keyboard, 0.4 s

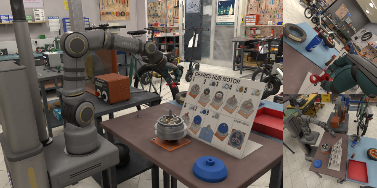R 137 283 1098, 13 99 6, 91 -14 40, 15, tips 13 27 104, 18 55 105, 3 54 104. Base. Camera 520, -1 29 96, 100 4 0

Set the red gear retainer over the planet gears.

> a16 f30 s81 q7 x15
